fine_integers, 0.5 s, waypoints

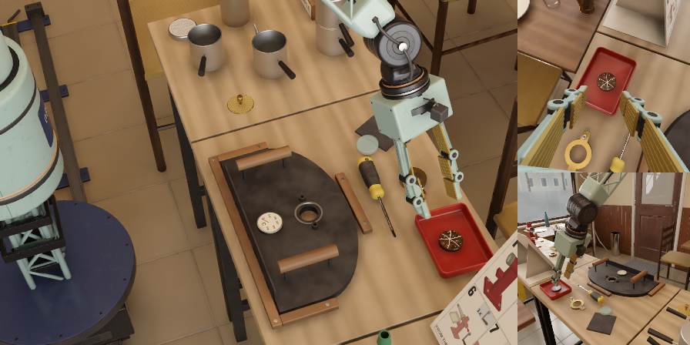R 845 -609 92, 15 -41 -90, -97 -25 -4, 64. Camera 283 -1513 1411, 15 63 -76, 95 -30 -6
84482,-60906,9218,22446,-17517,5572,6375

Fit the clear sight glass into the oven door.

80439,-42639,9663,23009,-17590,6169,6375
